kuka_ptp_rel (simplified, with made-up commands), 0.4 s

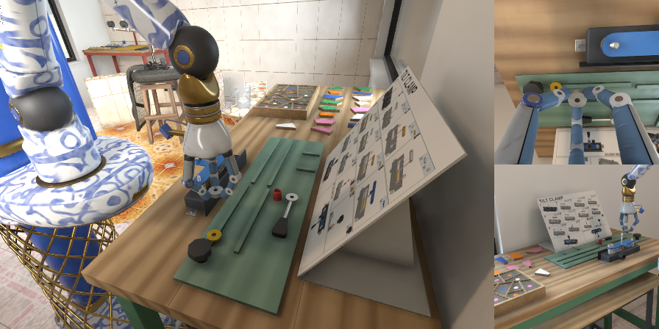R joints 11 21 14 112 -8 47 -51, 479 -2 941, 1 -1 -100, 54 84 -1, 23, tips 0 -19 146, 17 10 146, -17 11 147. Torso joints 521. Base. Camera 703 -356 1246, -34 79 -52, 93 36 -6

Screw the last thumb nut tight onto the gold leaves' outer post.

PTP_REL {A1 -0.29, A2 -7.99, A3 7.03, A4 10.30, A5 0.38, A6 -2.52, A7 -16.38}
GRIP(8.3)
